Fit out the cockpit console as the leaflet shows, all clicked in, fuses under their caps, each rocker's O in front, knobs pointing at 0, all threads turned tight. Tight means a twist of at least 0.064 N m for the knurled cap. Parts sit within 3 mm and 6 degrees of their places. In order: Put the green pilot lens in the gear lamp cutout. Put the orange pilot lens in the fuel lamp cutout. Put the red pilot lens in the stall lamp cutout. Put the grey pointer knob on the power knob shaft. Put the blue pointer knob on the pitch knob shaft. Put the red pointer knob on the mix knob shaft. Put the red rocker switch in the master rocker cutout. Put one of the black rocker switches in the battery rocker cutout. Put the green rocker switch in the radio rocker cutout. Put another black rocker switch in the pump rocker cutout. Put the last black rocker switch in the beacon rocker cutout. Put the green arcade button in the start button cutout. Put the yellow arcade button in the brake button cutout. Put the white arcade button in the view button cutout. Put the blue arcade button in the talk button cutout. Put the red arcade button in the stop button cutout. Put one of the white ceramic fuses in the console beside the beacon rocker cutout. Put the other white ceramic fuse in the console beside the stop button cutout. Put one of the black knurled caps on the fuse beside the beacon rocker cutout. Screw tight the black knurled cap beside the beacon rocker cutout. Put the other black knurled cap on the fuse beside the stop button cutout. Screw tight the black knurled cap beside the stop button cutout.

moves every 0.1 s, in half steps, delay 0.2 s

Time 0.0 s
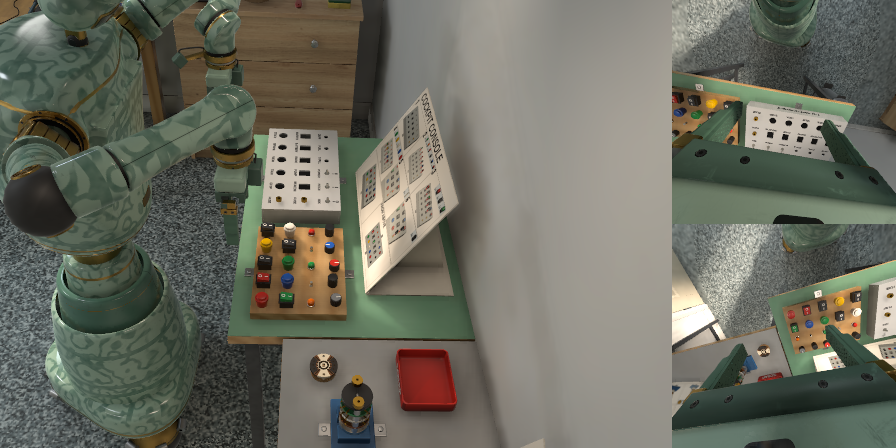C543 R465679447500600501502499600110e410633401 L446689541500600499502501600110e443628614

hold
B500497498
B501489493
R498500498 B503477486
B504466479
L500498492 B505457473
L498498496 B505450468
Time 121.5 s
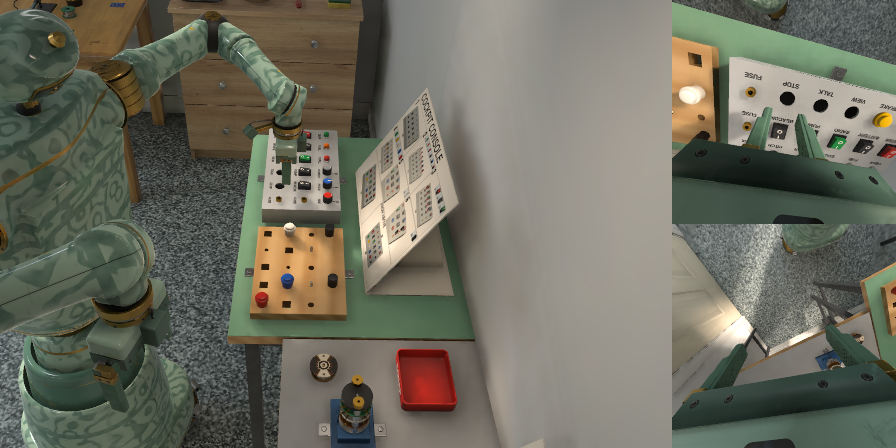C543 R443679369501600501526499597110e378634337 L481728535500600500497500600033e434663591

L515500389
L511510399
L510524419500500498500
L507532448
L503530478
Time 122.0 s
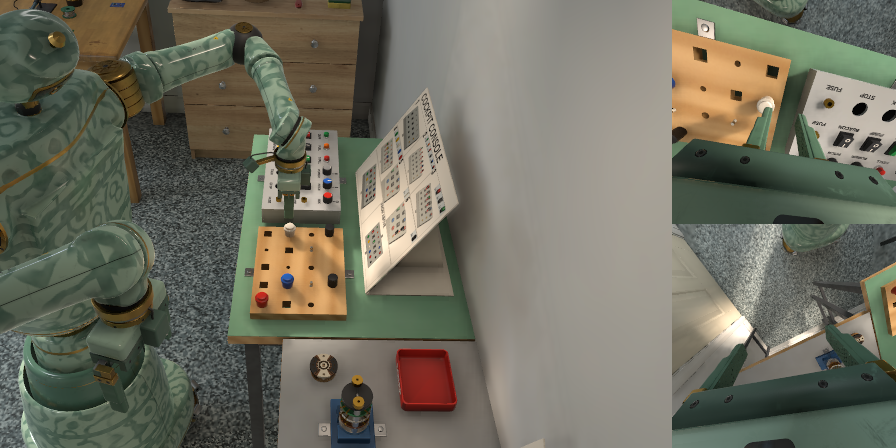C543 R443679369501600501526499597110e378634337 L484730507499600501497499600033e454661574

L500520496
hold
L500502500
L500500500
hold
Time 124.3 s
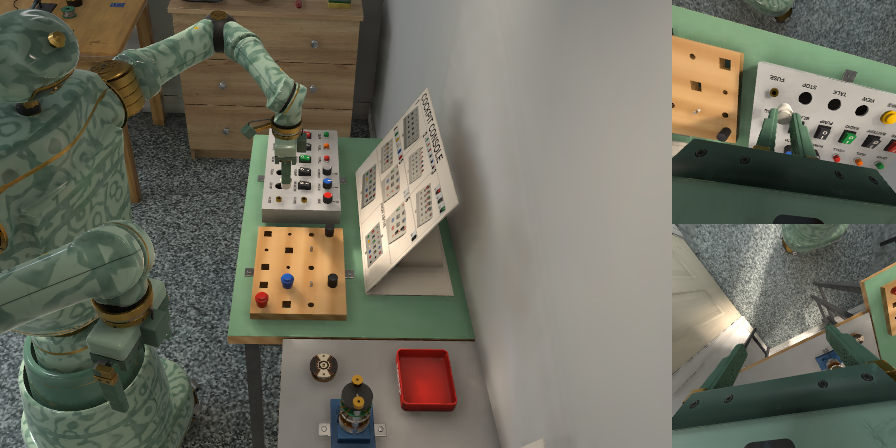C543 R443679369501600501526499597110e378634337 L481723532500600500498500600018e439661588

L483502613
L483504601
L486506583
L492512550
L497516524
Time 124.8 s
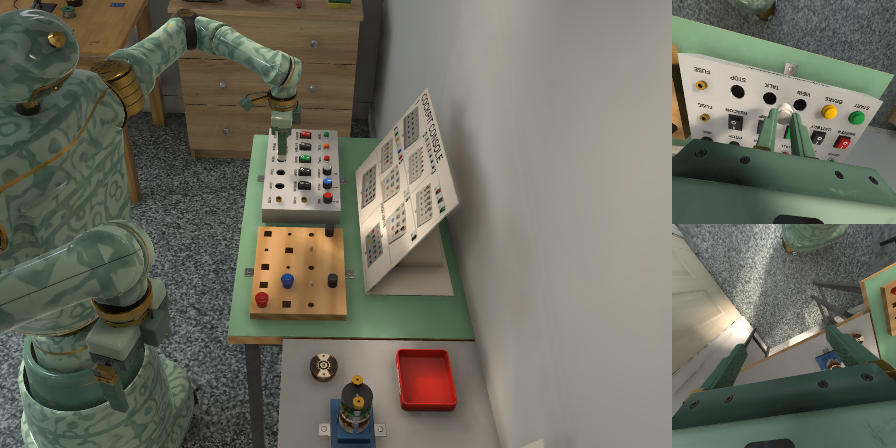C543 R443679369501600501526499597110e378634337 L477723560500600500497500600018e417666599

L498512508
L498504502500500500500
hold
hold
L500500500
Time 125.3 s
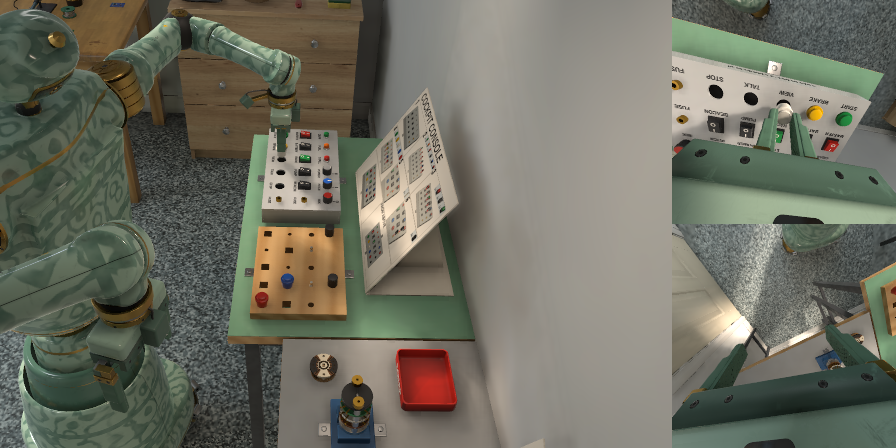C543 R443679369501600501526499597110e378634337 L477726565500600500498500600018e413667600

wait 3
L500502498
L500508498
L500520500
L500528500
L498532500
L500530500
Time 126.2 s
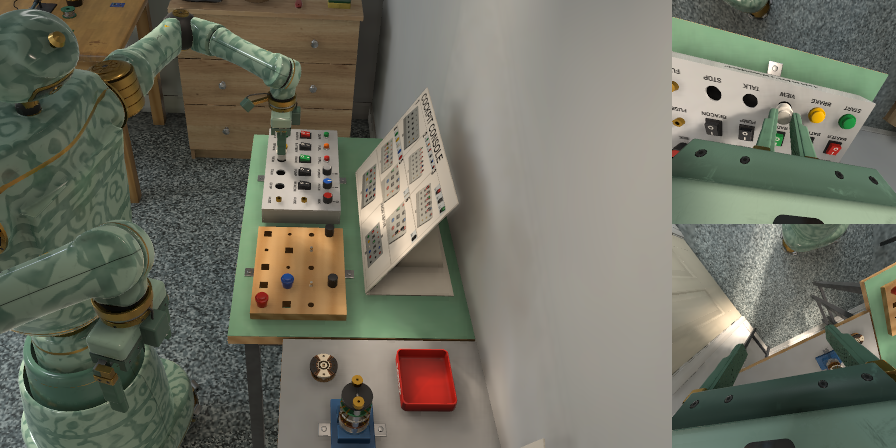C543 R443679369501600501526499597110e378634337 L477729565500600500498500600018e413667600

L500520500
hold
hold
hold
L498512498
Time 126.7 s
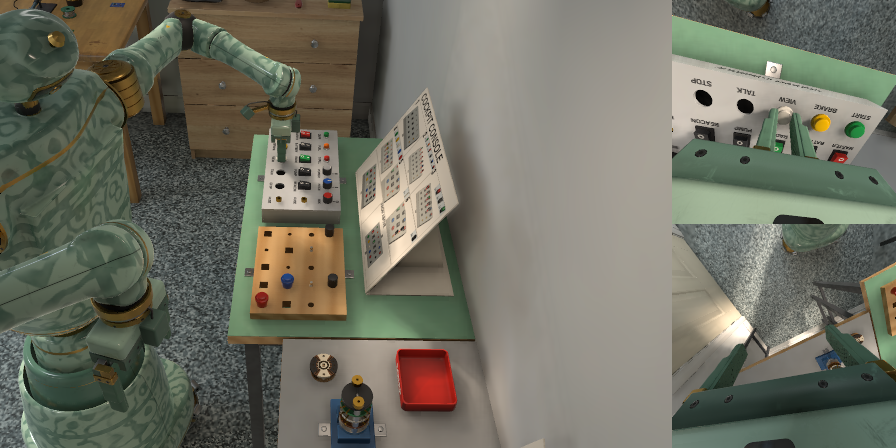C543 R443679369501600501526499597110e378634337 L477734565500600500498500600018e414667600

L498520498
L498526498
L498530498
L498524498
L498514498
L498506498
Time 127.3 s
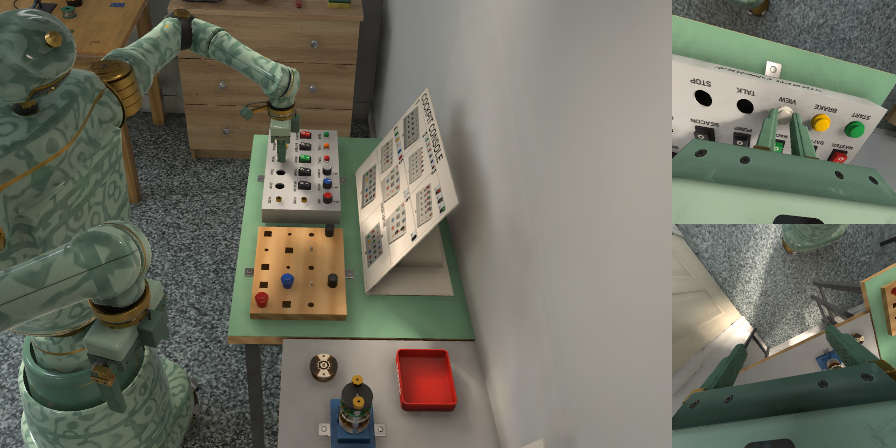C543 R442679369501600501526499597110e378634337 L477734565501600501498499600018e414667600

L498498498
L500496498
hold
hold
hold
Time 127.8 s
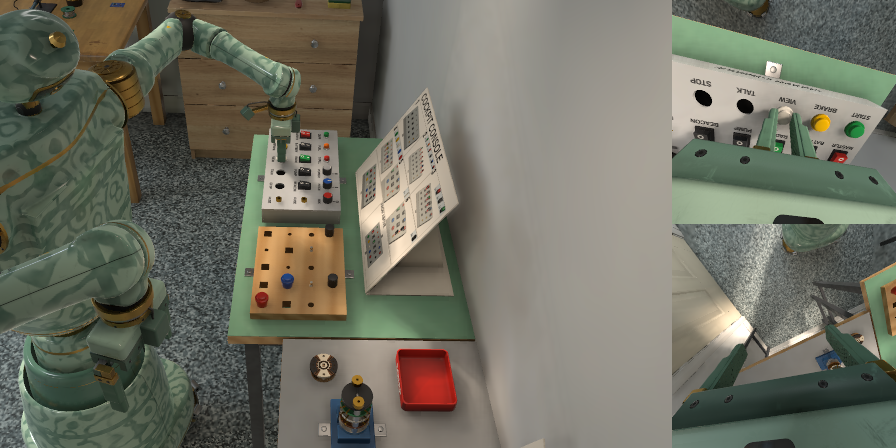C543 R443679369501600501526499597110e378634337 L477734565500600500497500600018e414667600

L500496498500500500515
hold
hold
hold
L498496500
L500482498
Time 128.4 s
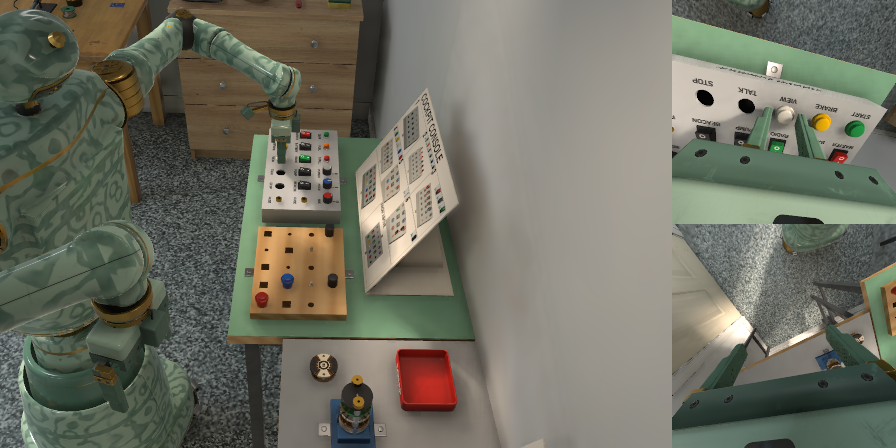C543 R443679369501600501526499597110e378634337 L477733565500600500498500600033e414667600

L501468488
L504472458
L508484424
L511494399
L511498387
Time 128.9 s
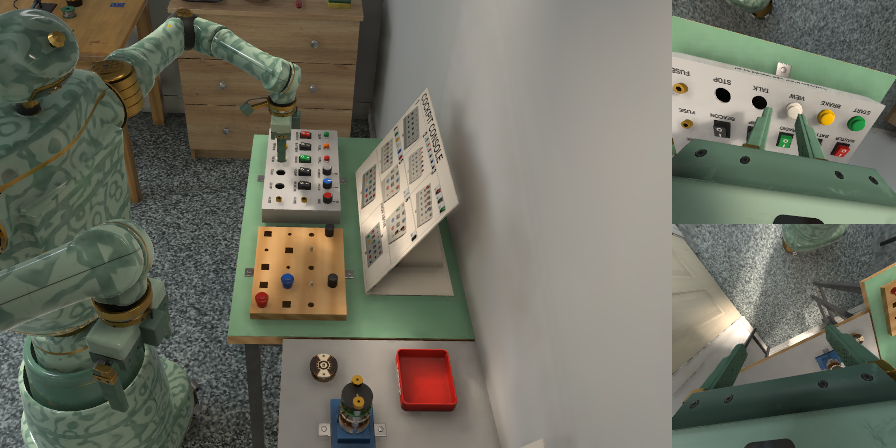C543 R442679369501600501526499597110e378634337 L477728559500600500497500600033e416667599

L510500383
L512500383
L512500385e589486442
L512498385e587482434
L512498385498500498500
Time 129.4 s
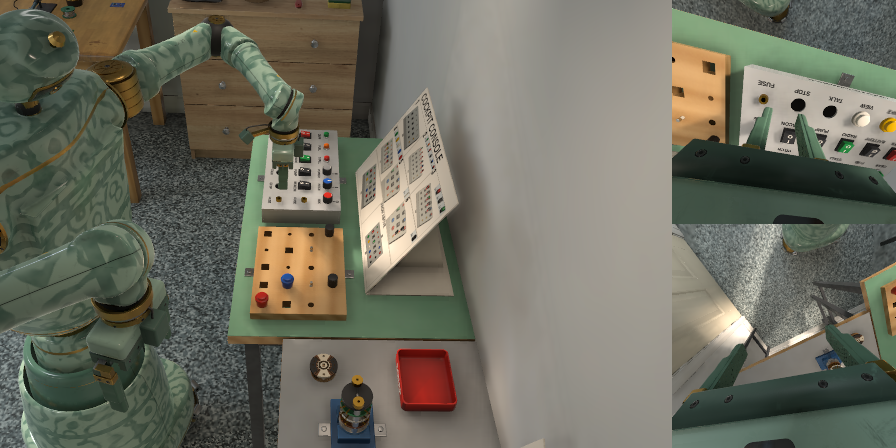C543 R443679369501600501526499597110e378634337 L480728530500600501497499600033e436665590

L510498385
L510498385
L512500385
L512500385
L512500385
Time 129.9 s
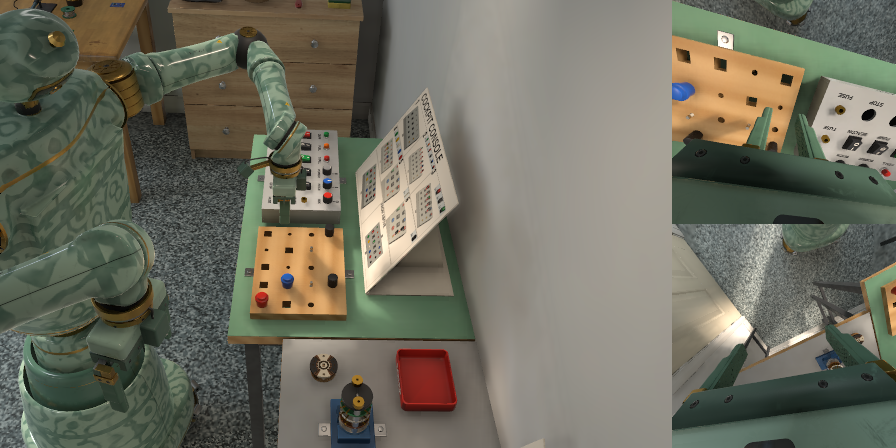C543 R443679369501600500526499597110e378633337 L482728500500600500497500600033e457661570

L512500385
L513502389
L509516405
L509530429
L504534462
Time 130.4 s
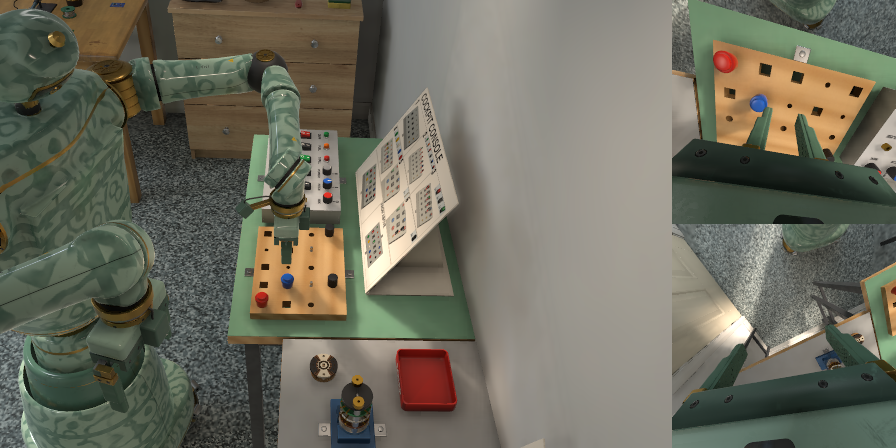C543 R443679369501600501526499597110e378633337 L485729470499600500497500600033e470661543

L503528488
L502516500
L500506502500500498500
hold
hold
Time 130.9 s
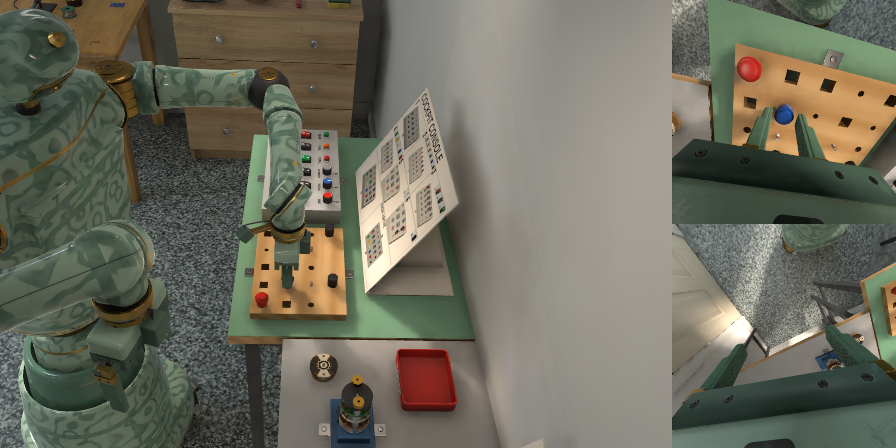C543 R443679369501600501526499597110e378634337 L485735463499600500497500600033e472665532

hold
hold
hold
L500500500500500500467
hold
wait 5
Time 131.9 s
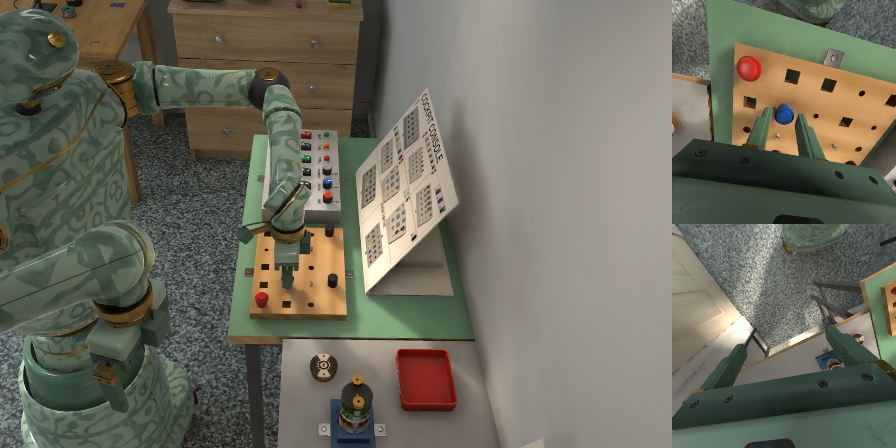C543 R443679369501600501526499597110e378634337 L485736463500600500497500600033e472665532

hold
L500488502
L498466504
L497448518
L494442542
L491452571
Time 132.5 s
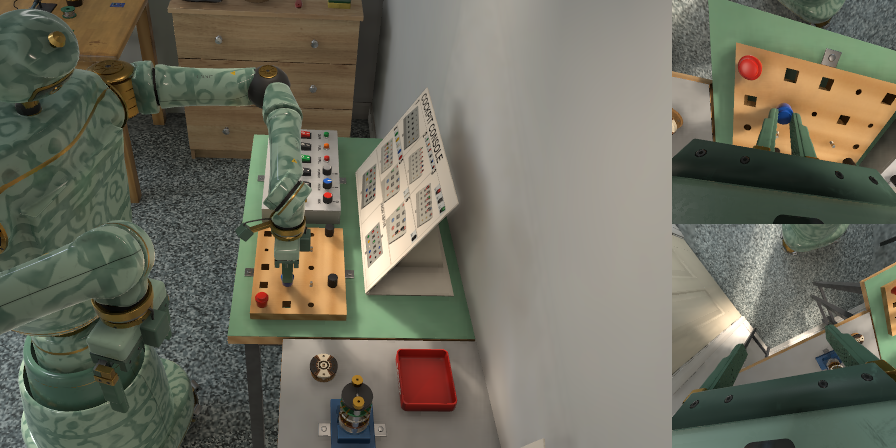C543 R443679369500600501526499597110e378634337 L485733463500600500497500600018e472663533

L489472597
L485488611500500502500
L486498615
L486500617
L486500617
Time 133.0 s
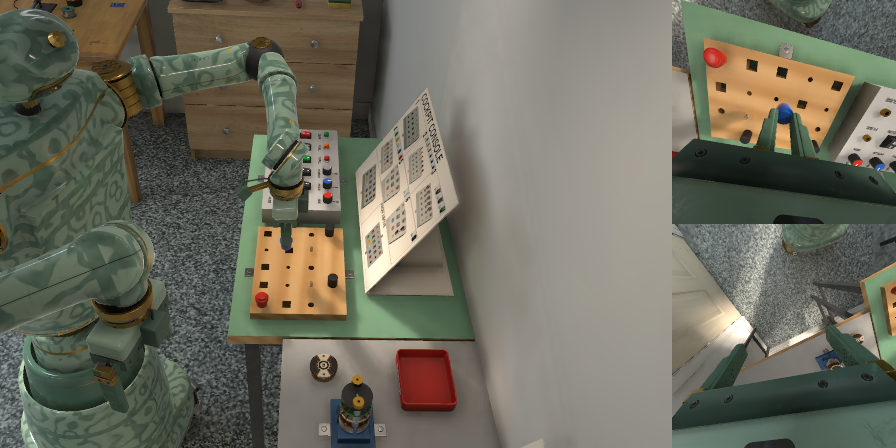C543 R443679369501600501526499597110e378634337 L484723482500600499498501600018e466657552

L484500617
L484500617
L486500617
L486500617
L486500617
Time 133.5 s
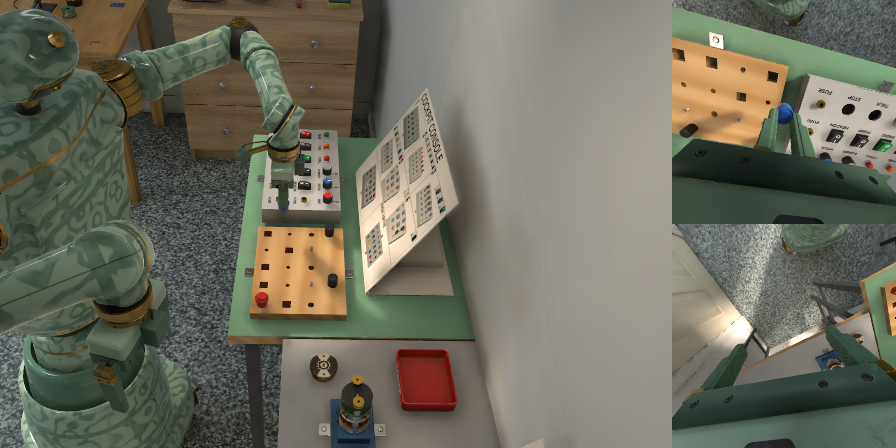C543 R443679369501600501526499597110e378634337 L480723512500600499498501600018e450660578

L486500619502500502500
L485502611
L487506597
L491510571
L496514538
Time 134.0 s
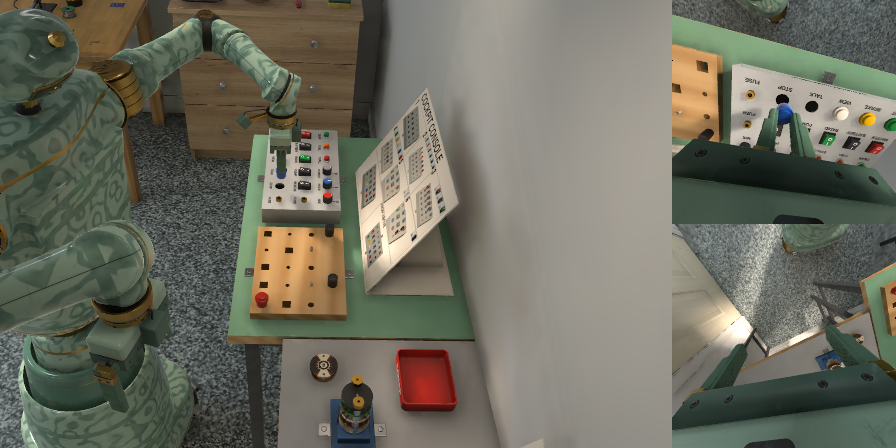C543 R443679369501600501526499597110e378634337 L478723541500600499498501600018e428664595

L499514516
hold
hold
L498500500
hold
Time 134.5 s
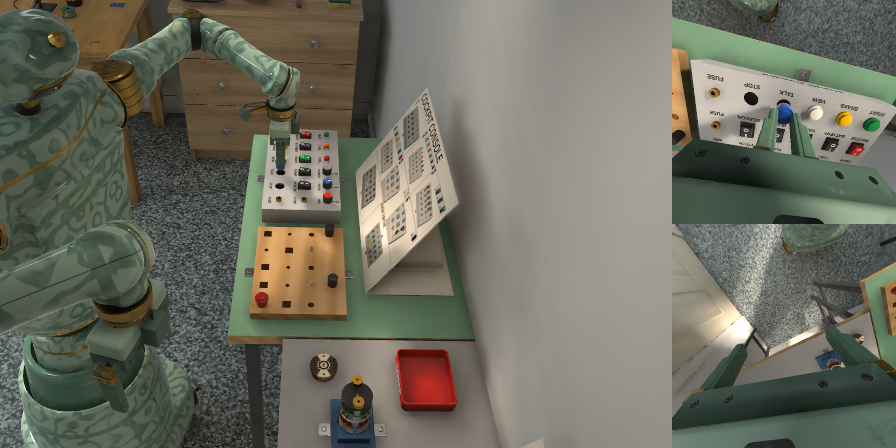C543 R443679369501600501526499597110e378634337 L477726551500600500498500600018e421666598

hold
L500500500
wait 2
L500502498
L500508498
L500518500
L500528500
L500532500
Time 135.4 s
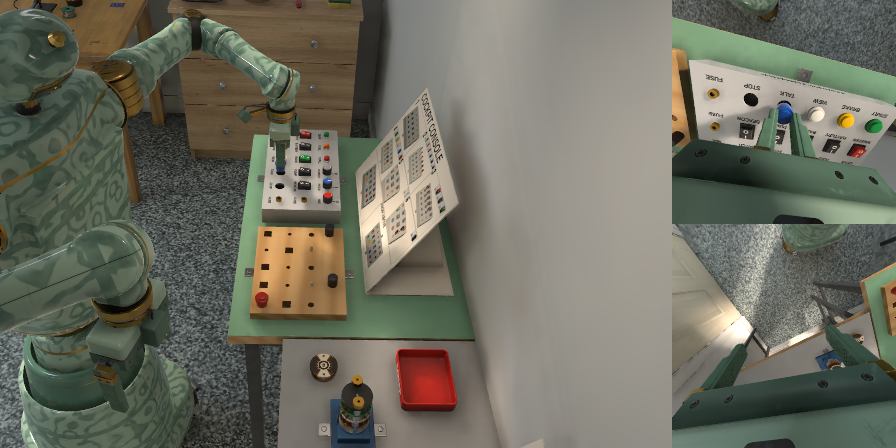C543 R443679369501600501526499597110e378634337 L477727551500600500497500600018e421666597

L498530500
L498518500
hold
L500504500
hold
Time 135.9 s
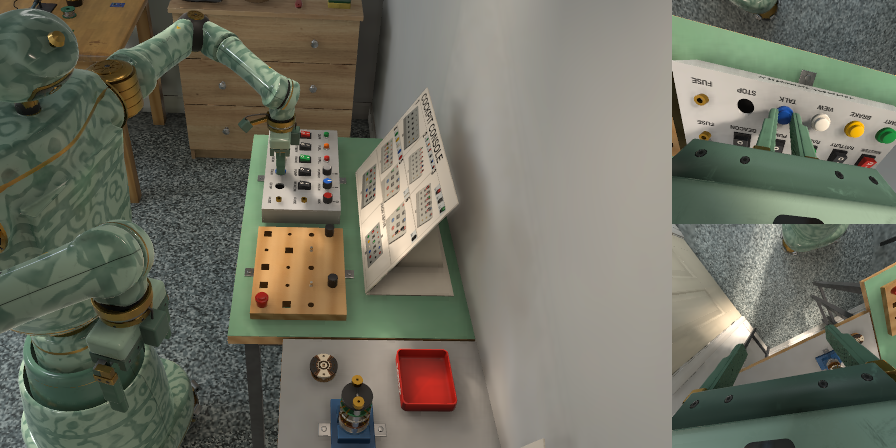C543 R443679369501600501526499597110e378634337 L477733551500600500497500600018e422666597

hold
L498512500
L498520500
L498526500
L498530500
L498522500
L498512500
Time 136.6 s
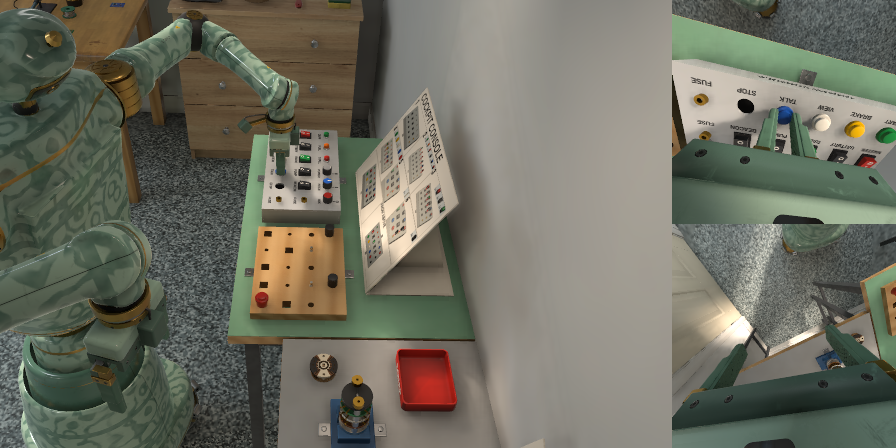C543 R442679369501600501526499597110e378633337 L477734551501600501497499600018e422666597

L498502500
L498494500
hold
L500492498
hold
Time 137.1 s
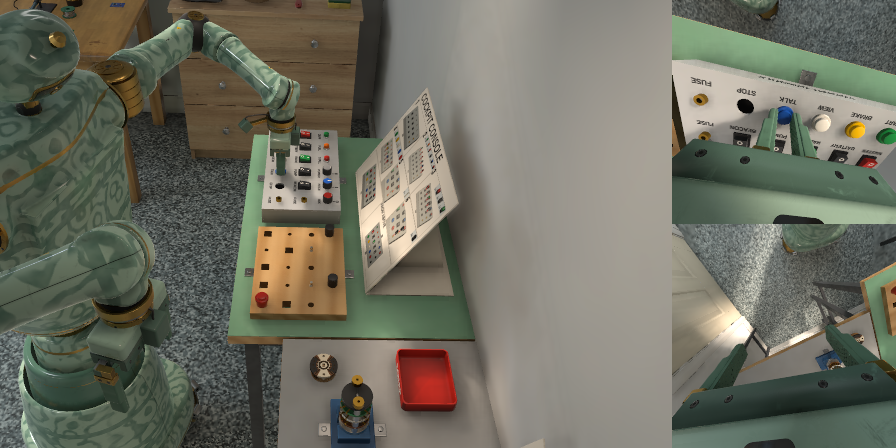C543 R443679369500600501526499597110e378634337 L477734551500600500497500600019e422666597

hold
L500492498500500500514
hold
L498494500
hold
L498494500
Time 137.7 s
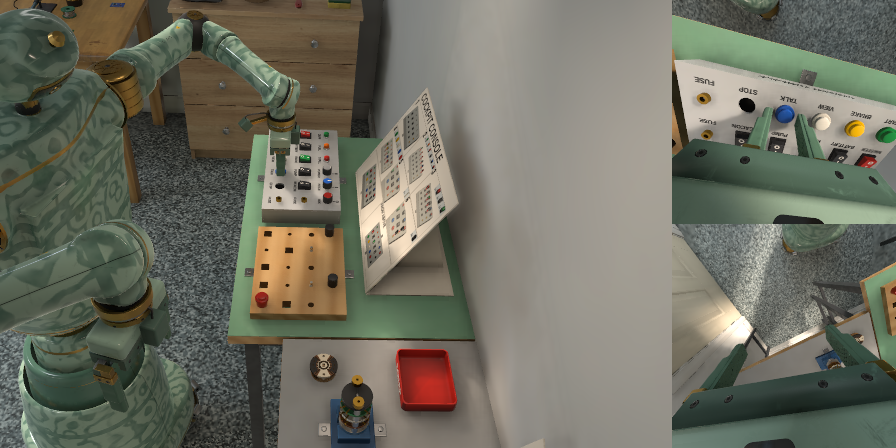C543 R443679369501600501526499597110e378633337 L477733551500600499497501600033e422666597

L500478494
L499472470
L499480434
L499492404
L499498390e582484458
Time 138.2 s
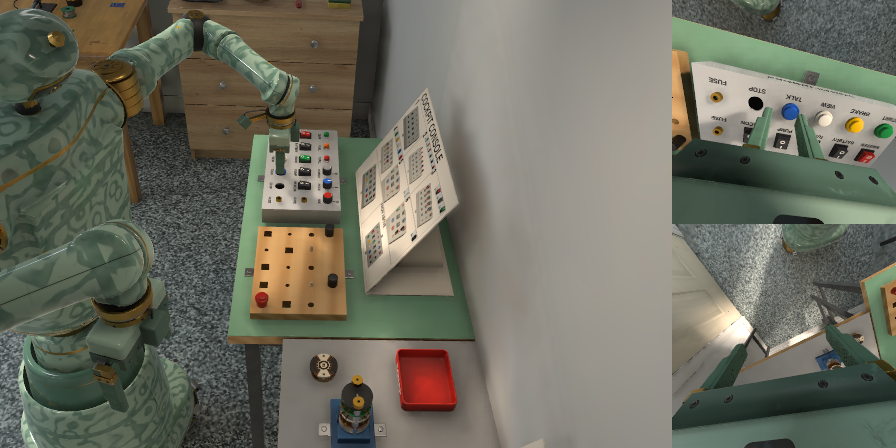C543 R443679369501600501526499597110e378634337 L477729547500600500497500600033e423666597

L497500388e584484450
L497498388500500498500e583486442
L496498386e583488434
L498498384
L498500386
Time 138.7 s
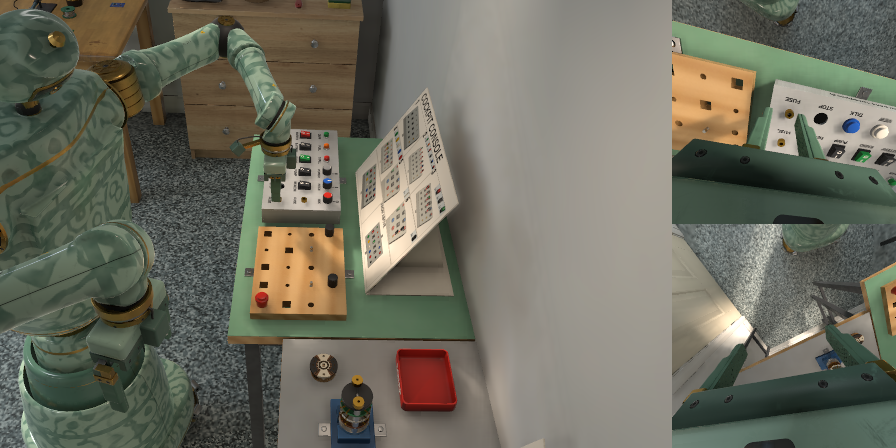C543 R443679369501600500526499597110e378634337 L476728519500600501497499600033e443663585

L496500386
L496498386
L498498386
L498498386
L498498384
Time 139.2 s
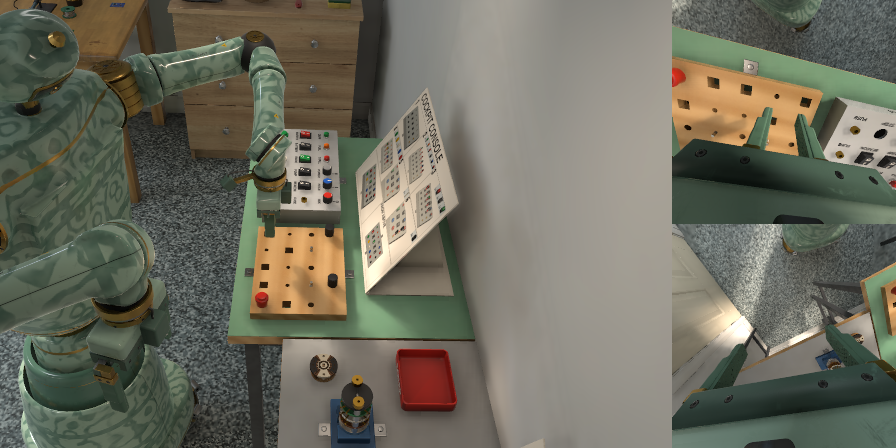C543 R443679369501600500526499597110e378634337 L474728489500600501498499600033e462660562

L498500384
L498500386
L499508398498500498500
L498522416
L499532444
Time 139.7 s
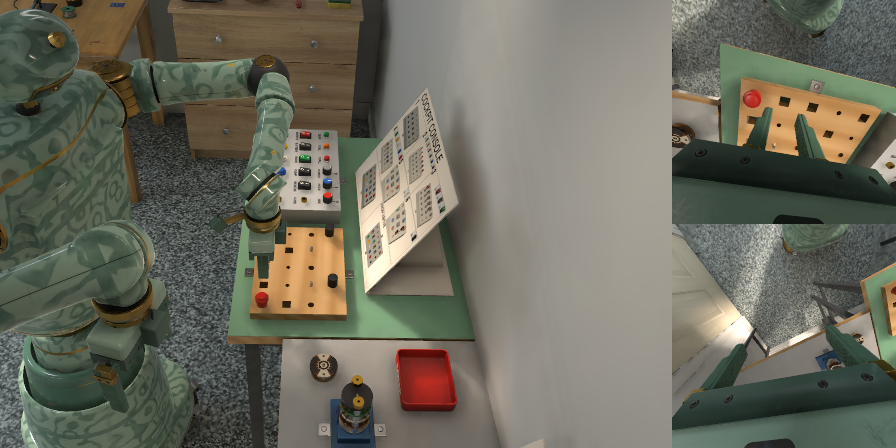C543 R443679369501600501526499597110e378634337 L473728459499600501498499600033e471659533

L501530474
L502522494
L502510502
hold
hold
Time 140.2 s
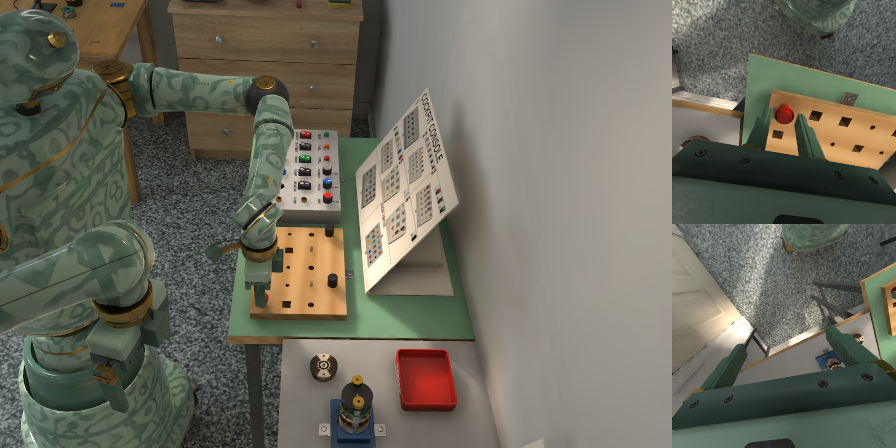C543 R443679369501600501526499597110e378634337 L473735449500600500497500600033e472663520

hold
hold
L498500500500500500467
hold
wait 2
L500488502
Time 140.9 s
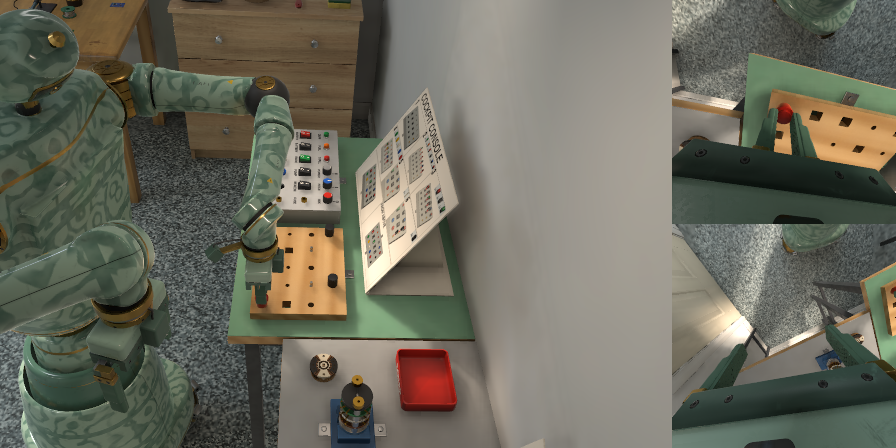C543 R443679369501600501526499597110e378634337 L473735449500600500497500600019e472663520

L500468504
L501450520
L500442544
L502450572
L503470596
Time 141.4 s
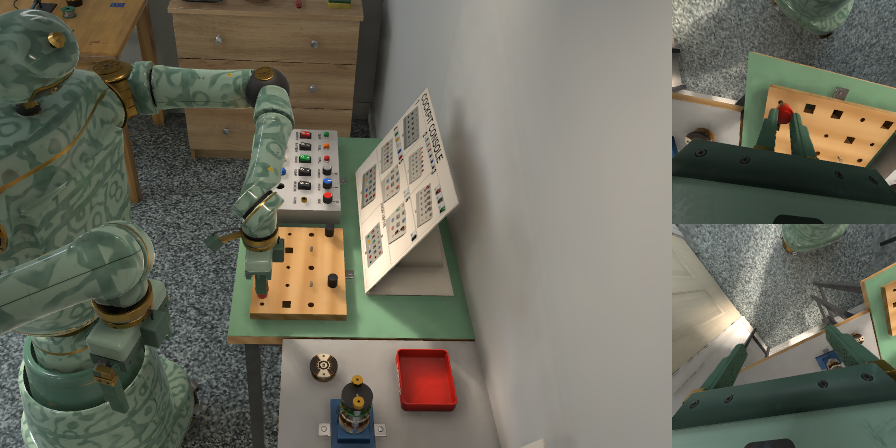C543 R443679369501600501526499597110e378634337 L473728452500600500498500600018e472660522

L501488610
L502496616
L502498618e465514608
L502500618e455514608
L502500616502500502500e447512605
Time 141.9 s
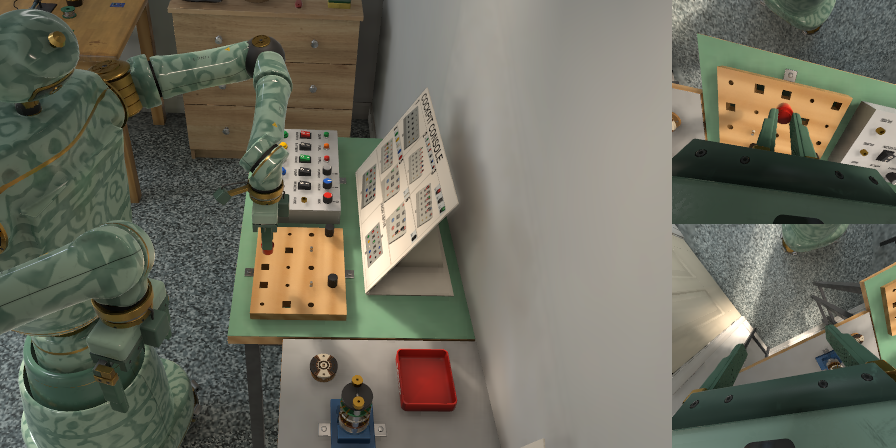C543 R443679369501600501526499597110e378634337 L474722478500600499498501600018e468655547

L502500616
L502502616
L502500618
L502500618
L502500618
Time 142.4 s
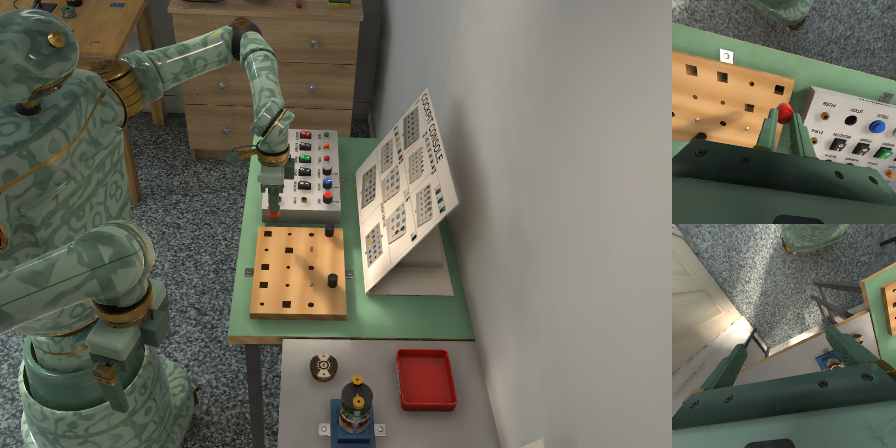C543 R443679369501600501526499597110e378634337 L476723508500600499498501600018e454659574

L501502608
L503504594
L501510570
L500516540
L501516516
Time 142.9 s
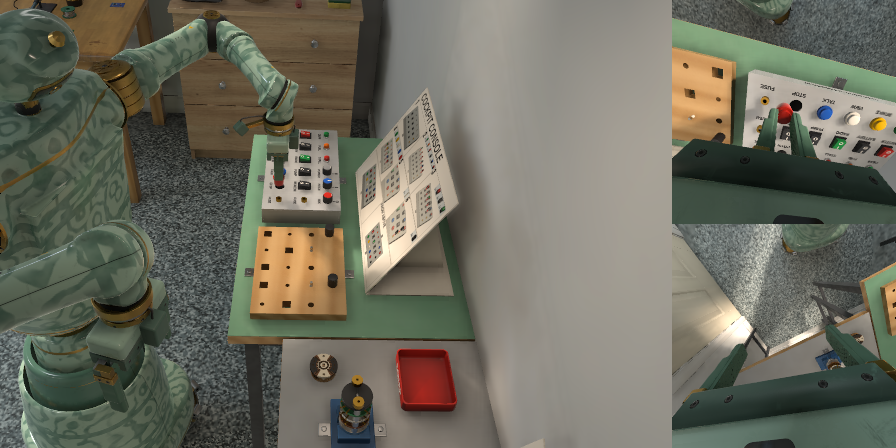C543 R443679369501600501526499597110e378634337 L477723535500600500498500600018e434663591

L500508504
hold
hold
hold
hold
L498504500
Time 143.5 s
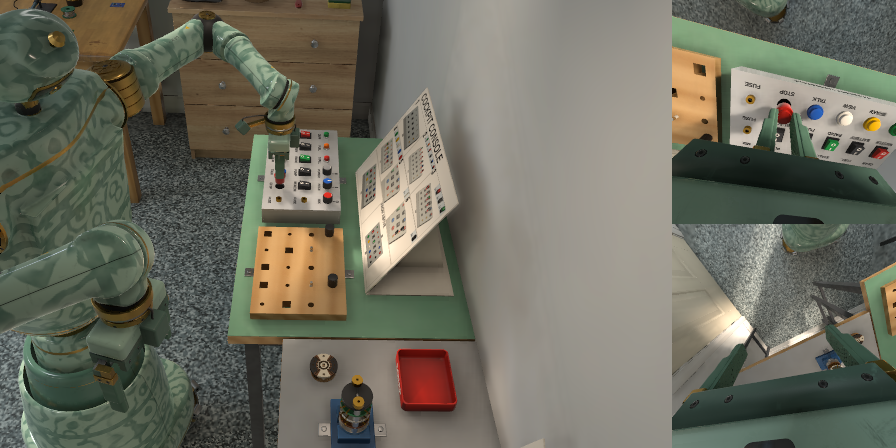C543 R443679369501600501526499597110e378634337 L477726538500600500497500600018e430664593

L498508500
L498520500
L498528500
L498534500
L498530500
L500520500
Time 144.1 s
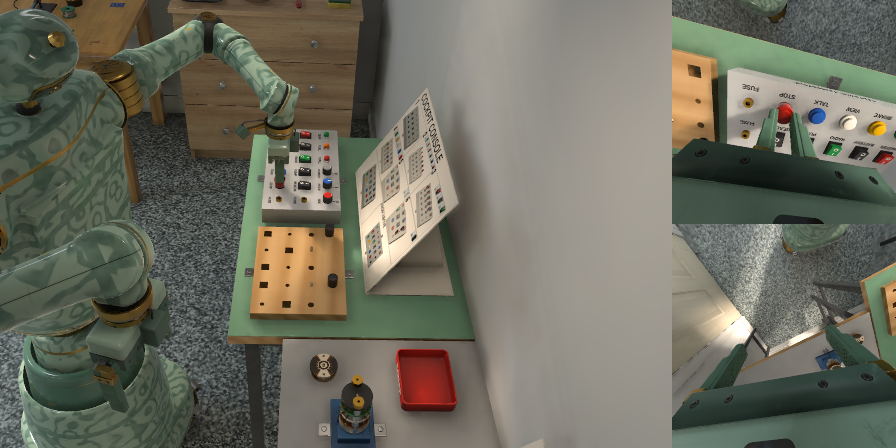C543 R443679369501600501526499597110e378634337 L477729538500600500498500600018e431665593

hold
hold
hold
L498512500
L498520500
L498526500500500502500
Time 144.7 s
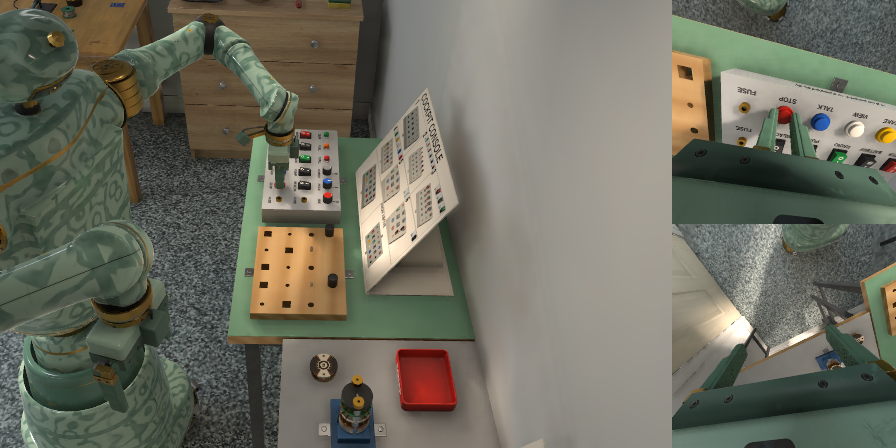C543 R443679369501600501526499597110e378634337 L477733538500600500498500600018e431666593

L498528500
L498522500
L498512500
L498502500
L498494500
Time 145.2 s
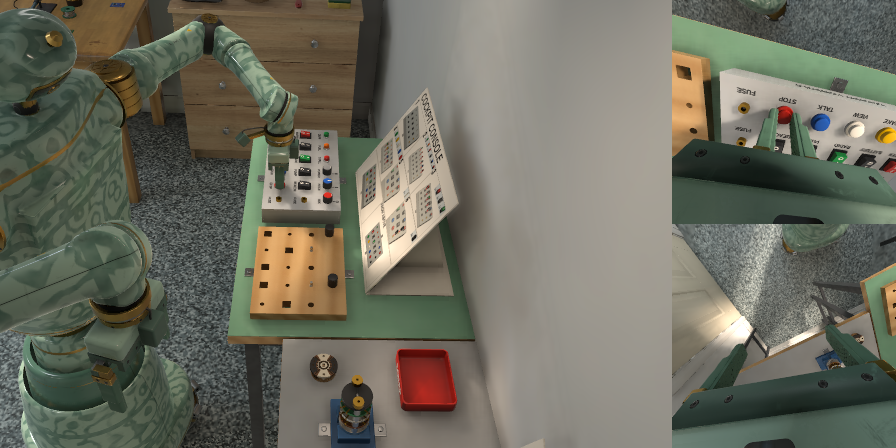C543 R442679369501600501526499597110e378634337 L477733538501600500498500600018e431666593

L498492498
hold
hold
hold
L498492498500500500510
L498492498500500500507
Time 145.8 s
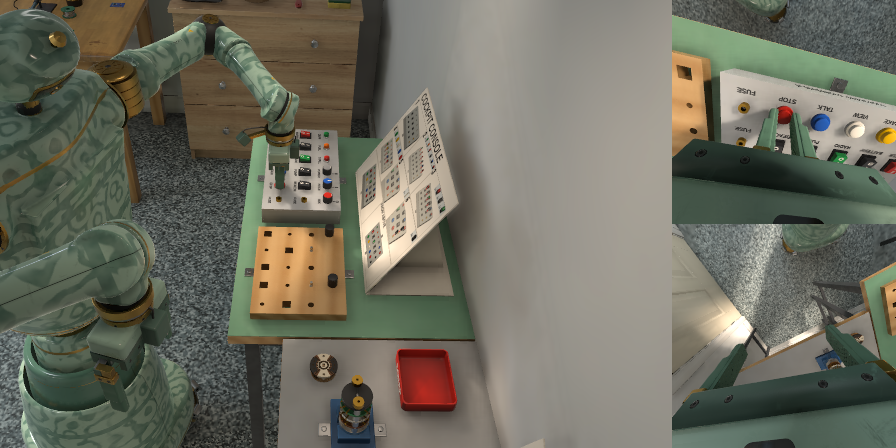C543 R443679369501600501526499597110e378634337 L477733538500600500498500600018e431666593

hold
hold
L502500500
L504490492
L509480478
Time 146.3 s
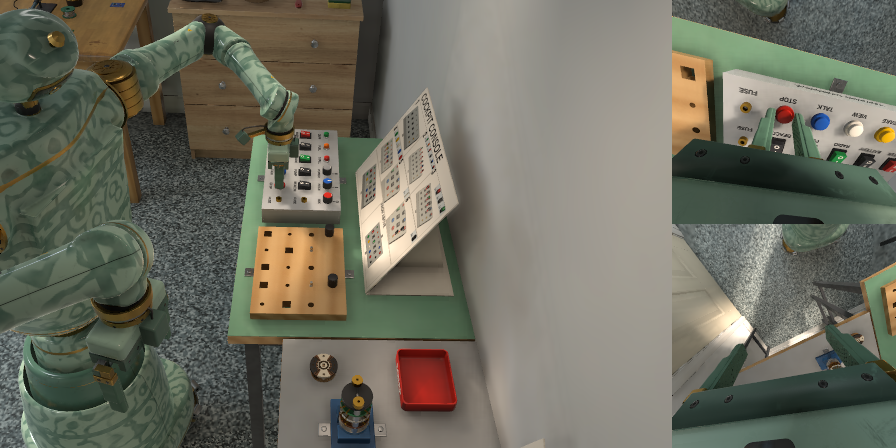C543 R443679369501600501526499597110e378634337 L477733538500600500498500600025e431666593

L522482449
L534492424e574486450
L542498408e585484436
L543498404
L541498402
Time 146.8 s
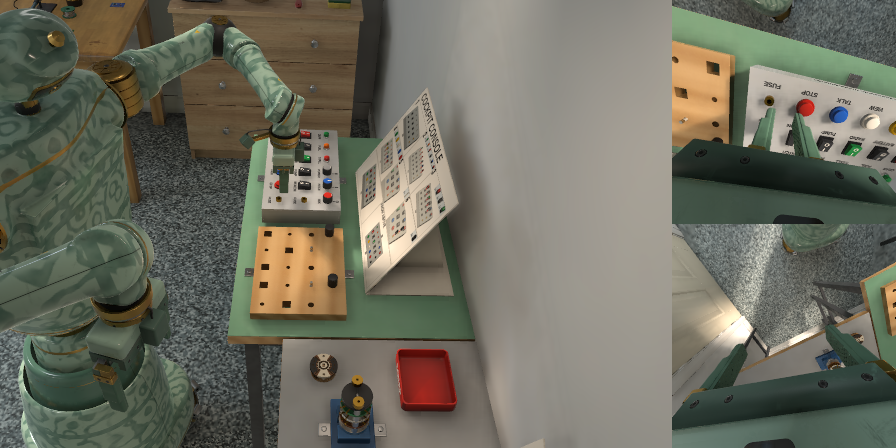C543 R443679369501600501526499597110e378633337 L481730528500600500498500600025e440664587

L541498404
L541500404500500498500
L541500406
L536504418
L527510439
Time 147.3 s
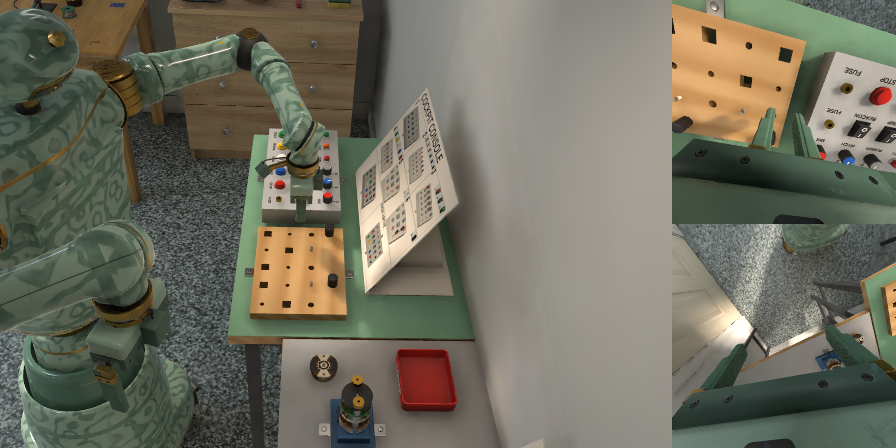C543 R443679369501600500526499597110e378633337 L492730503499600500497500600025e460662566

L514516465
L505518486
L502512498
hold
hold
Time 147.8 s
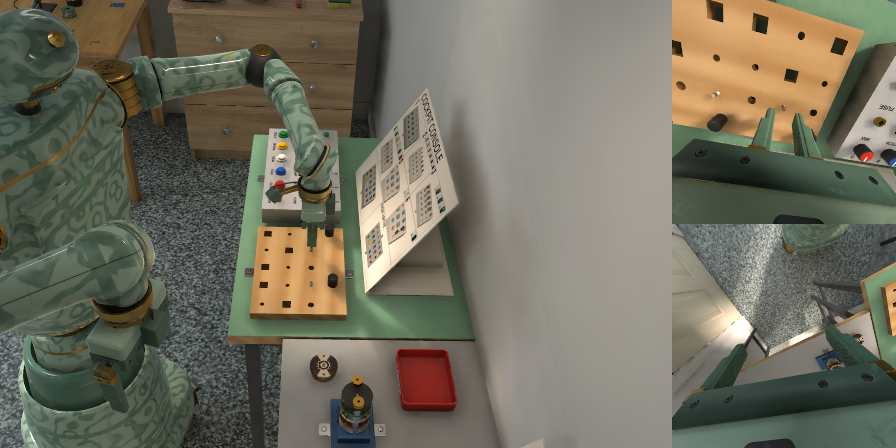C543 R443679369501600501526499597110e378633337 L497733489499600500497500600025e467663553

L498500500
hold
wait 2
L498514502
L498528502
L498534502
